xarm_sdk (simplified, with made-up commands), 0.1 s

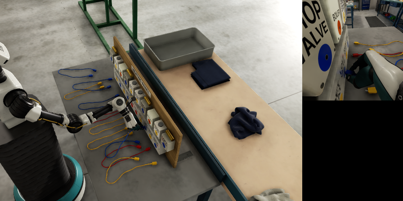R 585 -493 74, 53 -33 -78, -53 -85 0, 2, tips 18 34 124, 16 58 126, 7 45 62, -10 43 56, -22 42 51. Base. Camera -146 -1343 1506, 47 50 -72, 75 -66 4
arm.set_servo_cartesian([584.7, -492.7, 74.5, 179.6, -39.0, -31.5])
arm.set_gripper_position(20)
arm.move_thumb(17.8, 34.2, 123.6)
arm.move_index(15.8, 57.7, 125.5)
arm.move_middle(6.6, 45.2, 62.2)
arm.move_ring(-9.8, 42.8, 55.6)
arm.move_little(-22.0, 42.1, 50.6)
base.move(0.0, 0.0, 0.0)

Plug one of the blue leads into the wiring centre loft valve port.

arm.set_servo_cartesian([594.9, -494.9, 74.8, 179.8, -39.7, -32.1])
arm.set_gripper_position(0)
arm.move_thumb(23.2, 67.2, 107.9)
arm.move_index(22.6, 25.4, 107.9)
arm.move_ring(-9.9, 42.2, 55.9)
arm.move_little(-21.4, 41.7, 50.8)
base.move(0.1, 0.1, 0.0)
